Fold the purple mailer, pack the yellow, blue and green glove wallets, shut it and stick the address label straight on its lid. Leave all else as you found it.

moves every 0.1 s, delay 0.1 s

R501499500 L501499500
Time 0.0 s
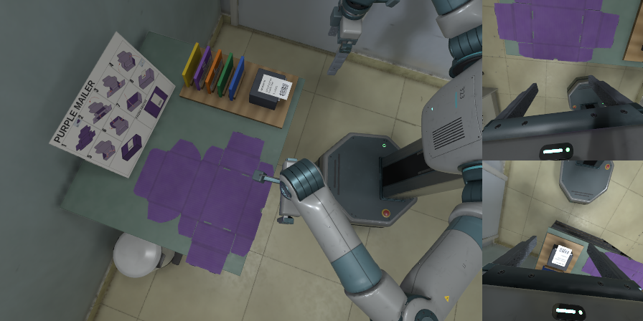C576 R570689382500600500489500401128e609635456 L530705273500600500511500599128e580651206

R501498500 L501498500
R501494500e498497499 L501494500e498496502
R501489500e499491499 L501489500e498491502
R502483500e499485500 L502483501e498484502
R502478500e499480500 L502478501e498480502
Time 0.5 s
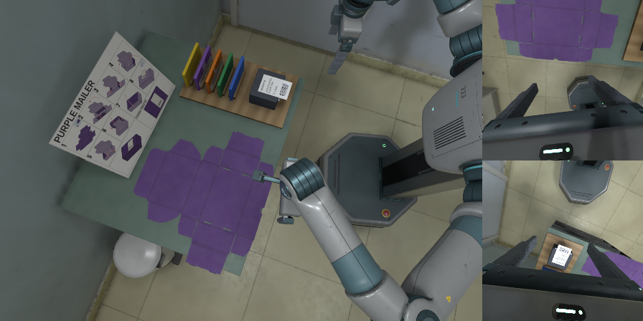C576 R570686382500600500489500401128e609632456 L530702273500600500511500599128e580648206

R502473500e499476499 L502473500e498476502
R501468501e499474498 L501468500e498473503
R501469501e499474499 L501469500e498474502
R501470500e498474499 L501469500e498473502
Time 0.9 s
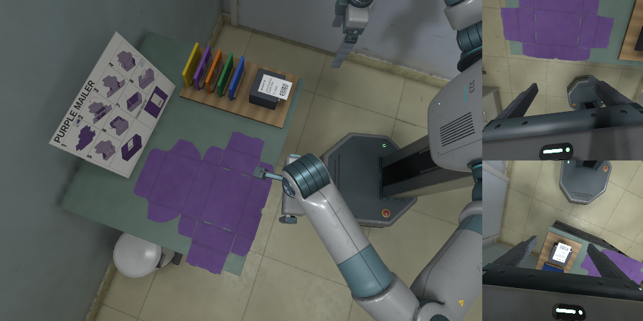C576 R570676382500600500489500401128e610623456 L530692273500600500511500599128e580639206

R501472500e498474499 L501472500e498473502
R501473500e498474499 L501472500e498473502
R501472500e499474499 L501472500e498474502
R501473500e498475499 L501473500e498475502
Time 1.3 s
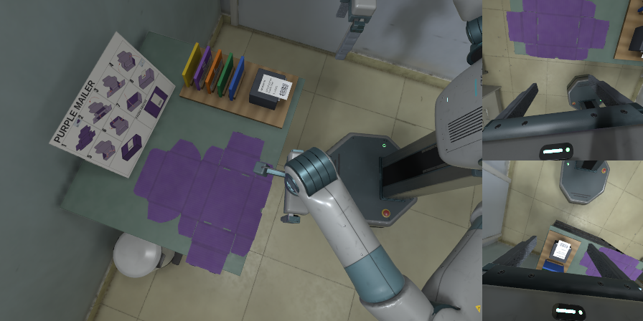C576 R570667382500600500489500401128e610614456 L530683273500600500511500599128e580630206

R501473500e498475499 L501472500e498474502
R502474500e498475500 L501473500e498474502
R502473500e498474499 L501472500e498473502
R502471500e499474499 L502472500e498473502
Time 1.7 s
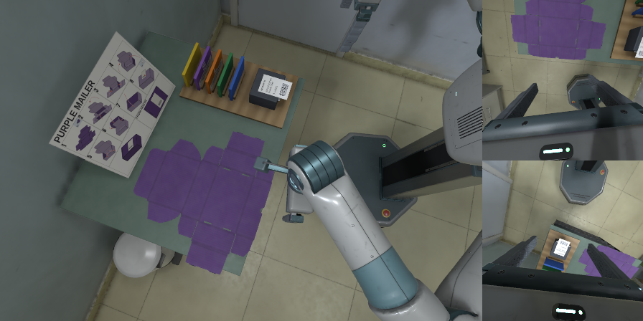C576 R570658382500600500489500401128e609605456 L530674273500600500511500599128e580621206

R501472501e499475499 L502472500e498475502
R501473500e499476499 L502473501e498476502
R501475500e498477499 L501475501e498477502
R501476500e498477499 L501476501e498476502
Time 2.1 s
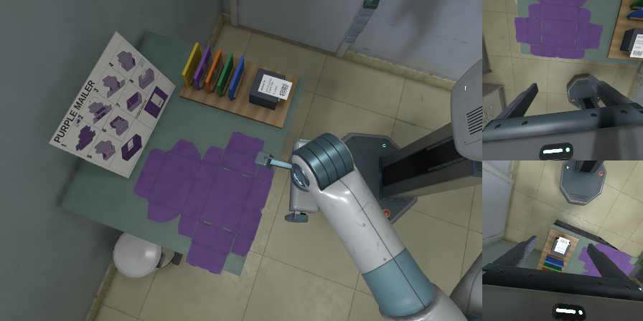C576 R570649382500600500489500401128e610596456 L530665273500600500511500599128e581612206

R501475500e498476499 L501475500e498476502
R502474500e498476499 L501474500e498475502
R502474500e498476500 L502473500e498475502
R502473500e498475500 L502473500e498475502
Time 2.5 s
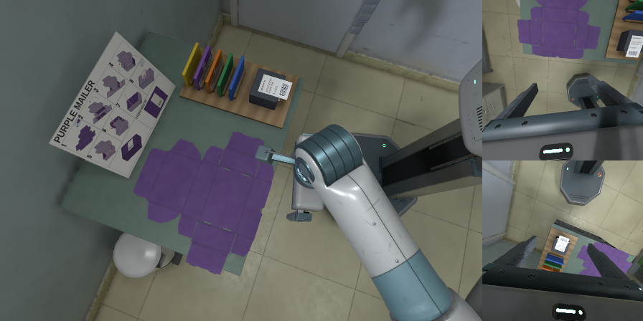C576 R570641382500600500489500401128e610588456 L530657273500600500511500599128e581603206

R501472501e498474499 L502472500e498474502
R501472501e499474499 L501472500e498474502
R501473501e499475499 L501472500e498475502
R502475500e498476499 L501474500e498476502
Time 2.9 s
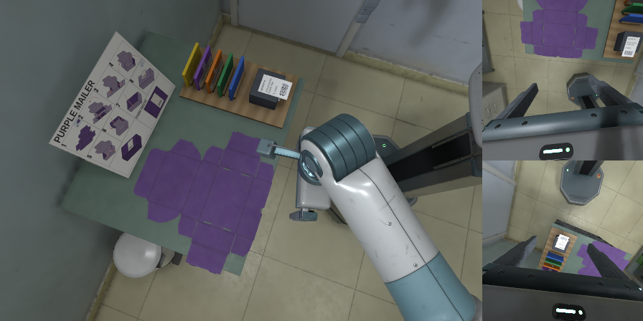C576 R570632382500600500489500401128e610579456 L530648273500600500511500599128e581595206

R502477500e498477500 L501477501e498477502
R502482500e497480500 L502482500e498479501
R501488500e497487500 L502488500
hold
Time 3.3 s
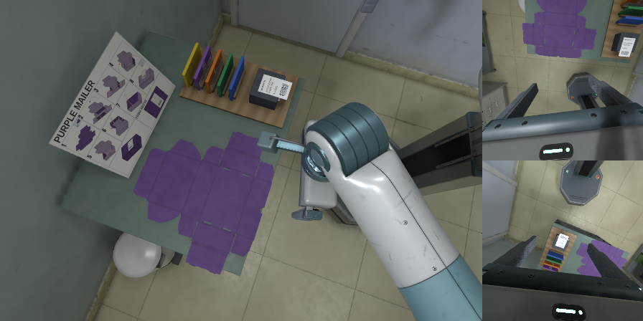C576 R570626382500600500489500401128e609571456 L530641273500600500511500599128e581587206

R501497500
hold
hold
hold
B501501500
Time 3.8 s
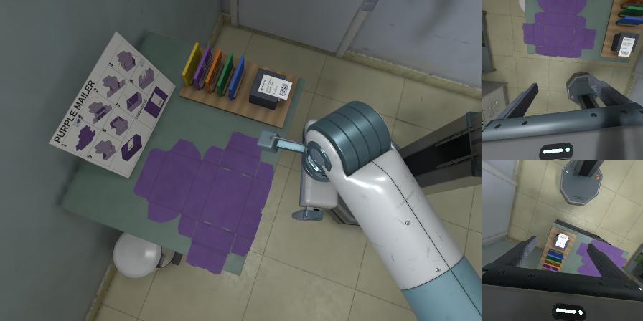C576 R570625382500600500489500401128e609571456 L530641273500600500511500599128e581587206

B505504500
B512510501
B520516501
B527523502
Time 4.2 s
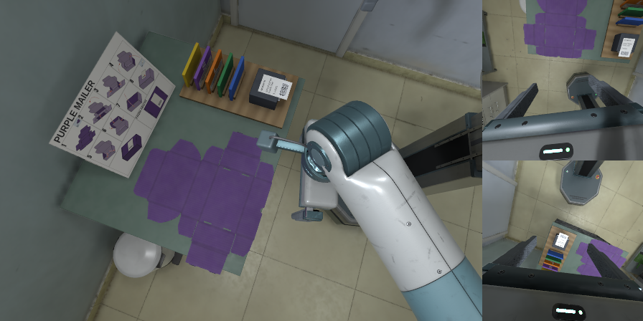C576 R568625380500600500489500401128e604571453 L528640272500600500511500599128e576587203

B534529502
B540534503
B545537503
B548540503
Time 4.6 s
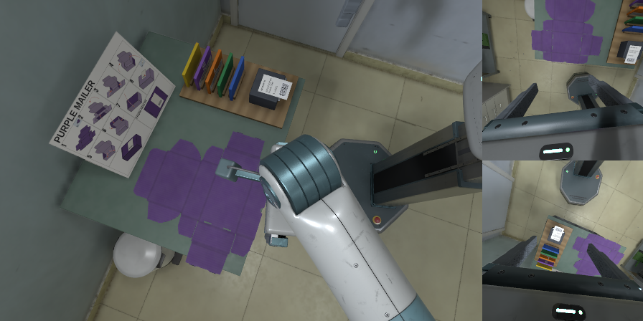C576 R550625368500600500490500401128e586571441 L511641259500600500510500600128e559587190

B551542503
B552544503
B553544503
B552544503
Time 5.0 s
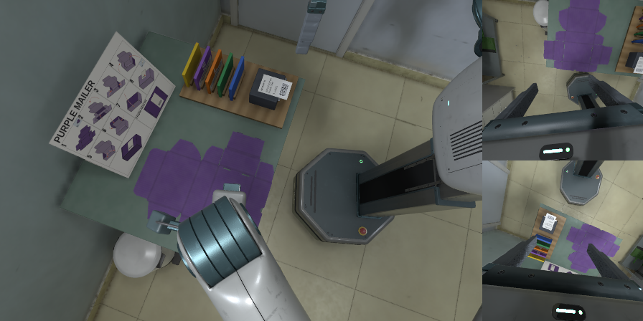C576 R527625351500600500491500400128e562571424 L489641242500600500509500600128e537587173

B550542503
L502498501 B547540503
B543536503
B538532502
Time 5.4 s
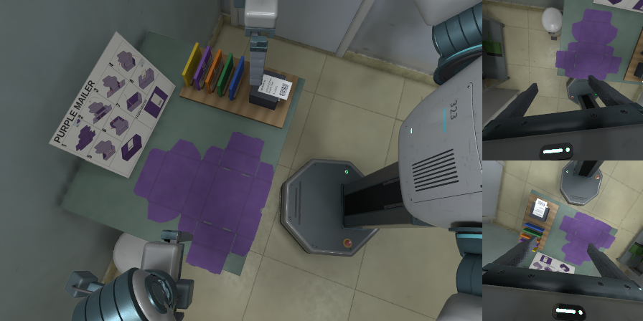C576 R504625334500600500492500400128e539571408 L467641225500600500508500600128e517586157

B532526502
B525521502
B517514501
B510508500
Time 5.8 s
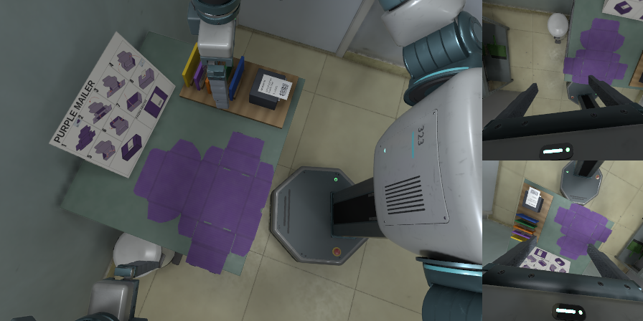C576 R490625324500600500492500400128e527571400 L453641214500600500508500600128e506586148

hold
hold
hold
hold
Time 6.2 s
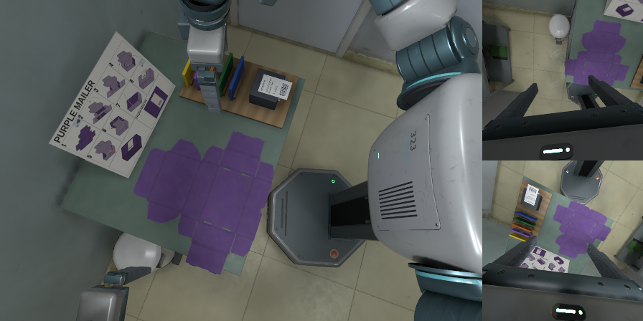C576 R489625324500600500492500400128e526571399 L453641214500600500508500600128e505586148

hold
hold
hold
hold
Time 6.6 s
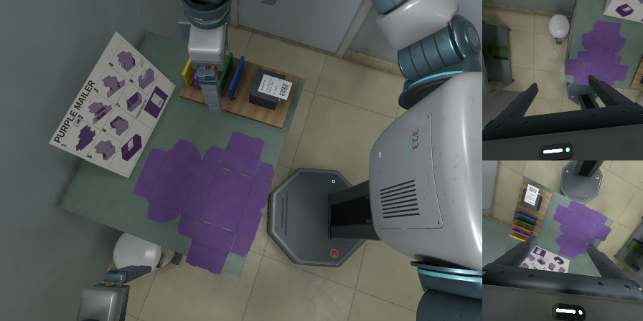C576 R489625324500600500492500400128e526571399 L452641214500600500508500600128e505587148

hold
hold
hold
hold
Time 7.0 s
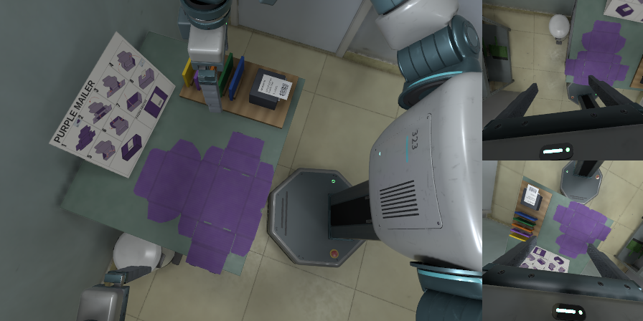C576 R489625324500600500492500400128e526571399 L452641214500600500508500600128e505586148

R498520490491508497460 L506517517508488493460
R496540480482515494460 L511534534515475486460
R494556472476522491460e495550522 L513547548520465480460
R492558471474524489460e497552522 L510547553520462477460
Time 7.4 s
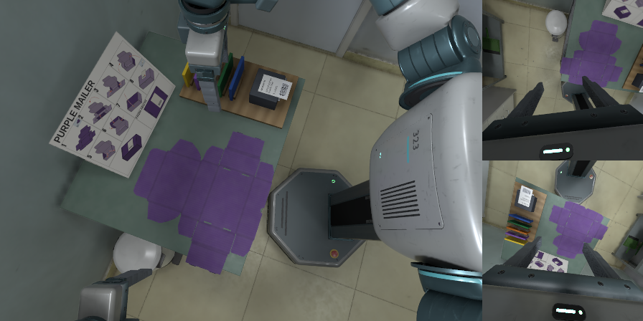C576 R488633320503599488482489402085e525580403 L455648220509599510491490599075e502593149

R493556470475525488465e500552522 L508542553519461476460
R495553470475526487500e502553520 L505536552518460475460
R498551470477526486500e504552519 L502532551517460475467
R499548471477526485500e506551517 L498528550516461474500
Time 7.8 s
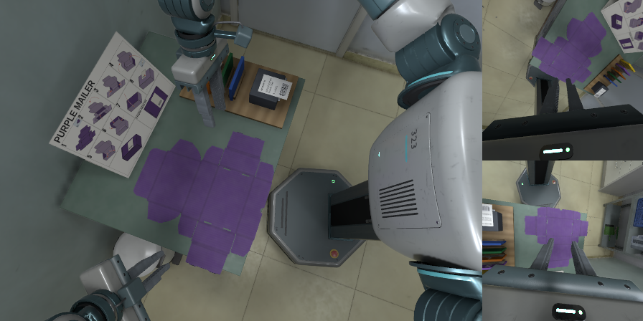C576 R485652310508591459452467418044e525597410 L457662238525589538444481581000e499605150

R499546472478526484500 L494525549515461473500
R499544474479526483500 L489522548514461471500
R500542476480526482500 L485520547513461470500e492531510
R502540476480526481500e510546511 L481518545512462470500e493530512
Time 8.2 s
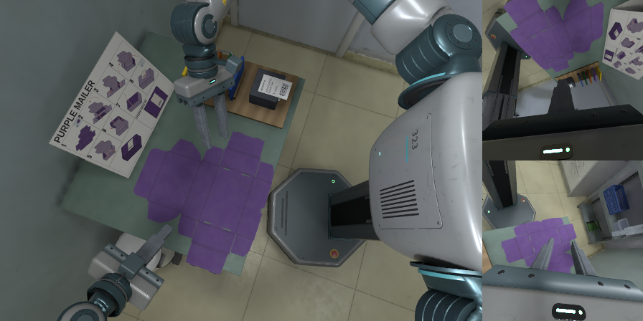C576 R484668301508576435425461446044e528613415 L455671254528572563411496545000e497617152

R504538478480526480500e511544508 L478518542511462470500e493529512
R505536479481526480500 L474516540511463469500
R506536480482525479500 L471518537511463468500
R506534481482525478500 L468518534511464468500
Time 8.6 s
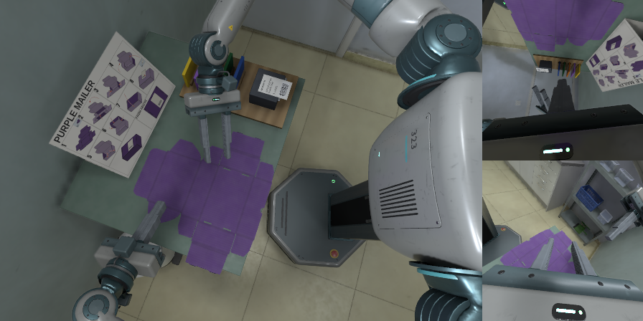C576 R484681293501558418406472480044e532627417 L448678269520554581404528505000e495626156

R507532483482524478500 L466519532511464467500
R508531484483524477500 L464520530511464467500
R510530485483523477500 L463521527511464467500
R511529486483523476500 L462523525511465467500
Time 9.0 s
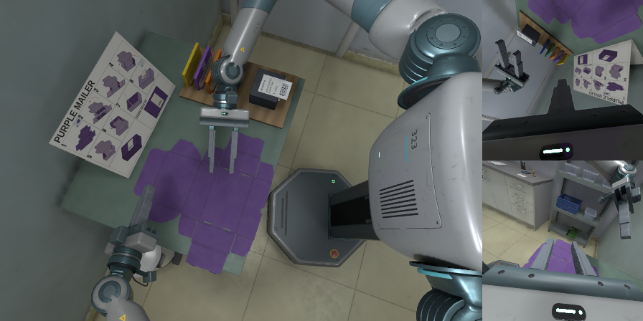C576 R486692287489540409401497511044e537642418 L436684280502540592427563474000e493636161

R512528487483523476500 L461525522512465466500
R512528488483523476500 L462528520512466466500
R513527489483522476500 L463530517512465466500
R514527489483521476500 L465532516513465466500
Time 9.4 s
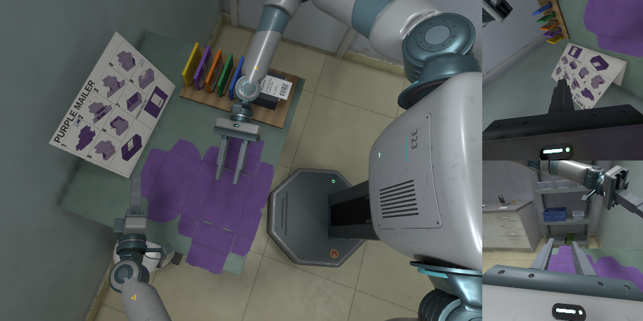C576 R490702283474527407410528534044e548661416 L423694288480532592472588463000e492645168

R515526491483521475500 L467534514513465467500
R516525492483522475500 L470537513513465467500
R518525493482522475500 L474538512513466467500
R519525493482522475500 L478541511513466466500
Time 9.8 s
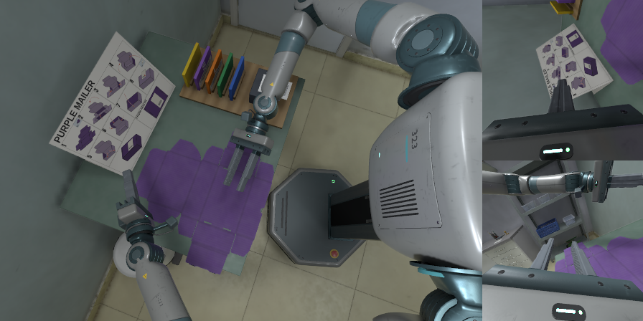C576 R494711280457518411433559544044e565681411 L412706293457533584522594475000e491653176

R520526494483521475500 L483543511513465467500
R521526495483521475500 L489544512513465467500
R522526496483521475500 L496545513512464467500e505533538
R523526497483522475500 L503545514512464467500e507534541
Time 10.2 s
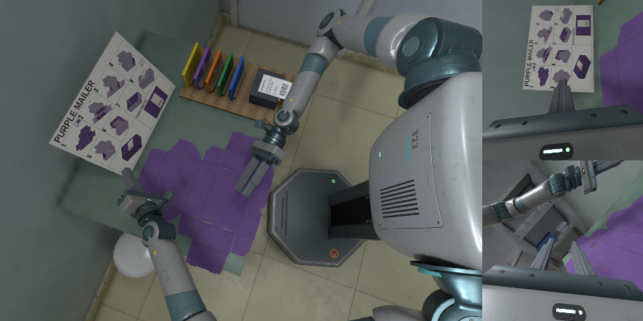C576 R500720278441514420465584541044e588698401 L406721298441542569562578505000e492662187

R525526497483522475500 L512545516511464467500e509534543
R527526498484522475500 L520545518511464468500e510532547
R528527498484522474500 L530543521509464468500
R529526499484523474500 L540540525508464468500
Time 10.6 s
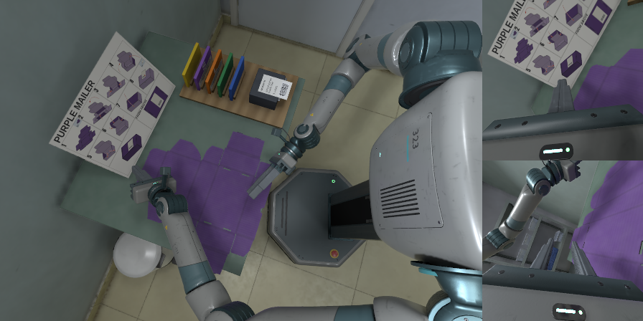C576 R509729277427519434500596527044e612707386 L410736303436559549577547543000e496673202

R531527499484523475500 L551535529506463467500
R533526499485523475500 L561530532504464467500
R536526499485523475500 L572520536502465467500e512513563
R537525499486523475500e568492440 L579512538500467468500e512507564
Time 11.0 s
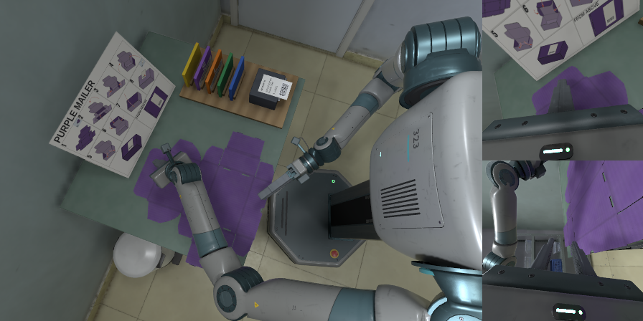C576 R519738276419530449533594504044e636709367 L427748313447580528563515576000e501681221

R539526499486524475500e566486438 L584501539497470469500e512502564
R539524499487522476500e558482441 L582494537496475472500e513499560
R529517499491516483500e539486458 L560492526496483481500
Re520492477
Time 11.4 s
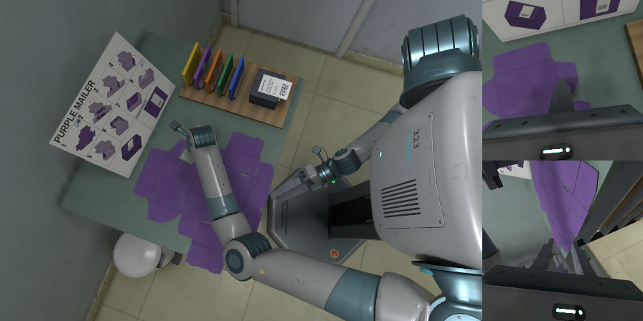C576 R531747276419546464555580477044e656703348 L455749325471595511537500593000e506682240

R504502500499503497500
R500500500 L501499499
hold
hold
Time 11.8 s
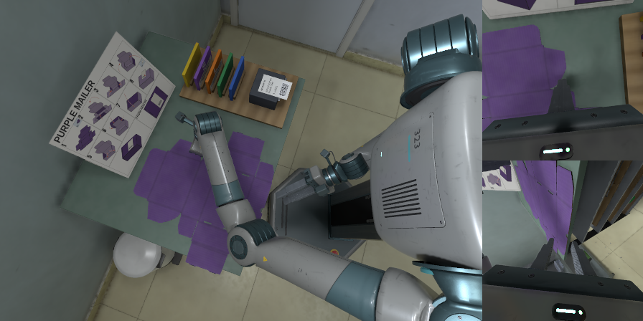C576 R533748276419549467558576472044e657703346 L459749327475597508532500595000e506682242

hold
hold
R502499498 L501498498
L501498498
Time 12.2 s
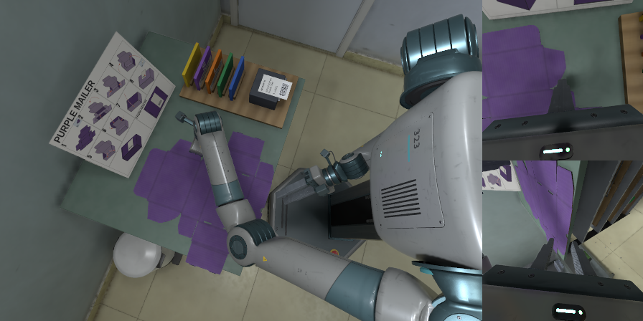C576 R534748276419549467558577472044e658703346 L460749327475597508533500595000e506682242

hold
R501499498
hold
R501499499
hold
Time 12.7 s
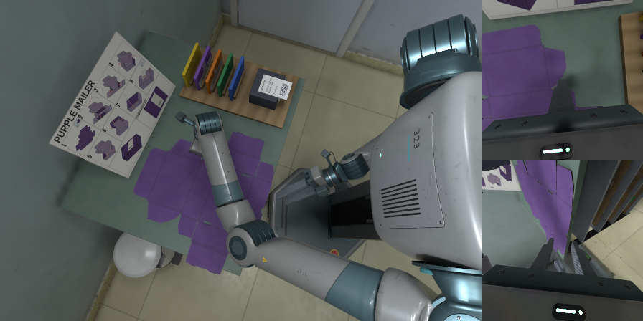C576 R534748275419549467558577472044e658703345 L460748327475597508533500595000e506682242

R501500499 L501509499
R500501498 L501528500
R500503496 L502538500
R500504496 L502534500
R500504496 L506521498
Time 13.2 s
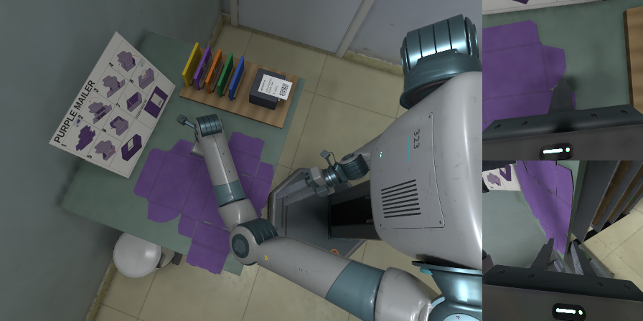C576 R534748275419549467558577472044e658703344 L460757327475597508533500595000e509684244

R500504496 L513509495
R500504495 L520503492
R500504495 L524500491
R500504496 L525499491
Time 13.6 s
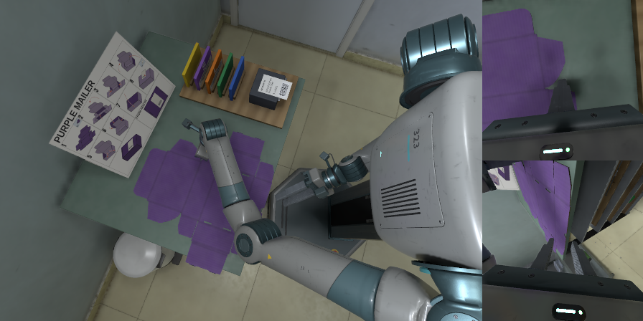C576 R533750274419549467558577472044e657703343 L464761325475597508533500595000e511688240

R500504496 L526499491
R500504496 L523493488e501507481
R500504496 L517481482
R500503496 L513475470500502499500
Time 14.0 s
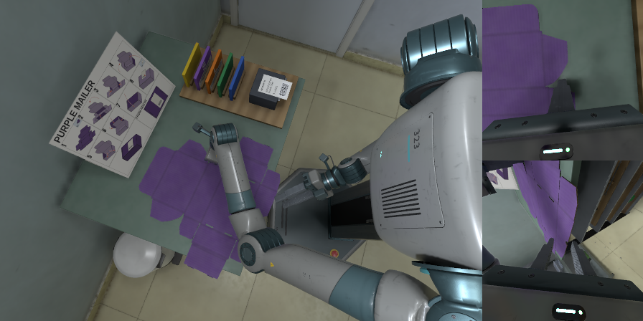C576 R533752273419549467558577472044e657704341 L472760322475596508533500595000e512691234

R500504496 L513480455500503499500
R500504495 L515490443500504499500
R500504495 L517496436500504500500
R500504496 L518498435500504500500e506504432
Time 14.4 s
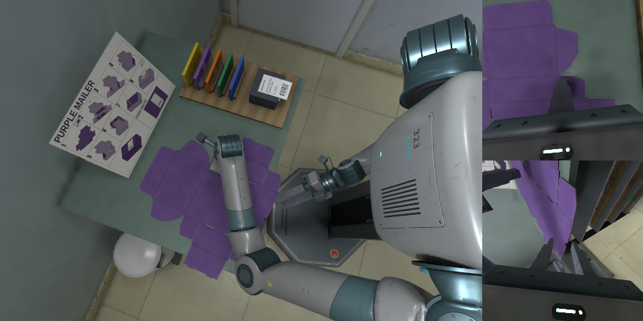C576 R533753271419549467558577472044e657704340 L476754307476596509536500593000e511694215

R500504496 L518498435500504500500
R500504497 L517498436500504499500
R500504497 L517498436499505499500
R500503497 L515498447
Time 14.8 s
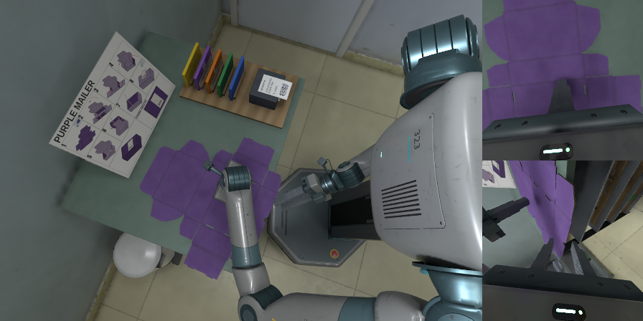C576 R532755270419549467558577472044e656705339 L481754285476596511540500592000e514694192

L509499467
L504499486
hold
hold
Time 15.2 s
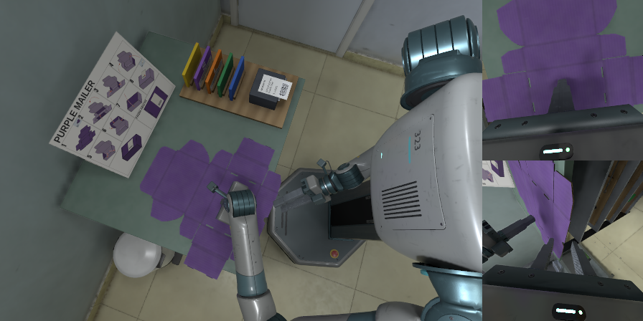C576 R532755269419549467558577472044e656705338 L483753274476597511543500590000e516693184

L501499501500500500500
hold
hold
hold
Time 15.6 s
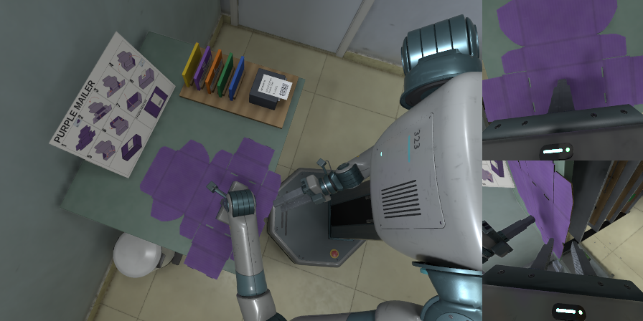C576 R532755269419549467558577472044e656705338 L483753274477597511543500590000e516693184

R501500501
hold
hold
R494505503 L501508499500500500540
R488510505500499500500 L501516498500500500540
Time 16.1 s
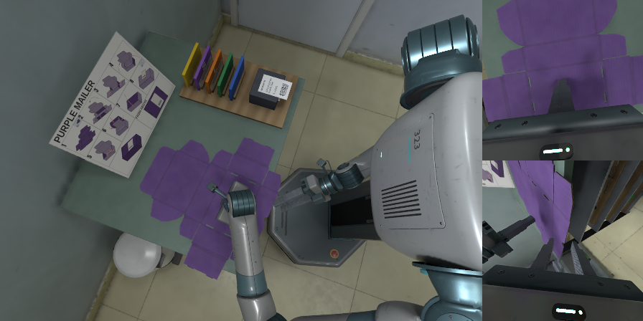C576 R532755270419549467558577472044e656705338 L483753274477597511543500590000e516693184

R484513506 L501519497500499500540
R485512506 L500515499500500500540
R488510506 L500510499500500500540
R489509506 L501508500500500500527
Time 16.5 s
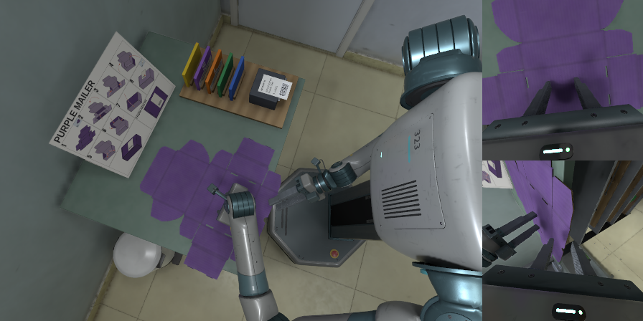C576 R527759272420549466558577473044e650708341 L483759273477597511542500591083e518695184

R489509506 L502508500
R488507505 L502508500
R488496505500500498500
R489484505499500496500
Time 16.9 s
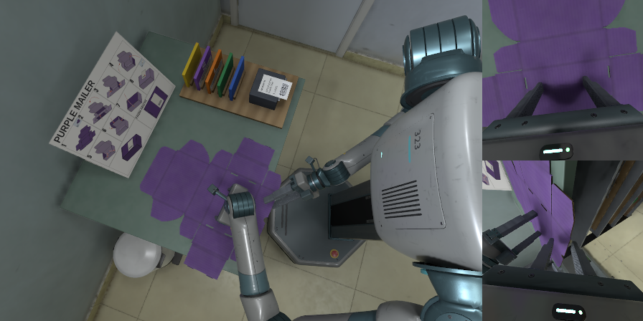C576 R523762274420549466558577473044e645710343 L483761273476597511542500591100e519695184

R487475506497500493500
R486473507496500491500
R479475509494500489500
R476479509494500488500 L504507499
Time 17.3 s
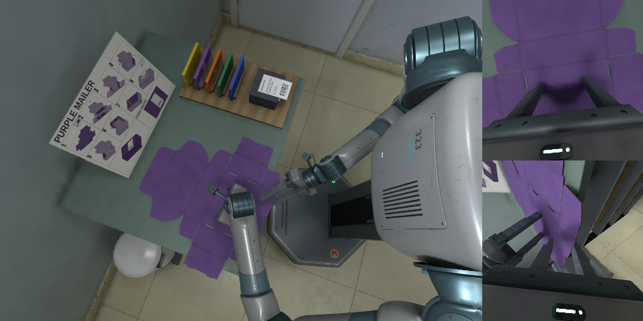C576 R520756276424555465565570470045e636713353 L482761274475596511541500591100e519695184

R479486507496500491500
hold
hold
hold
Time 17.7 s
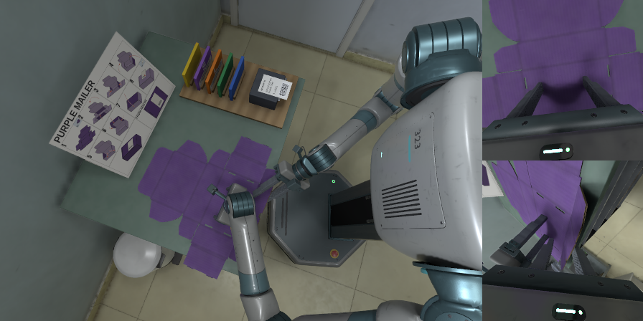C576 R515751278431561461572561468045e627715358 L482761274475596511541500591100e519695184

hold
R500502501500500500460 L506507499499501499460
R502505500500500500460 L507502498500501498460e498498497
R504507499500499500461 L511477493500501498460e494491489
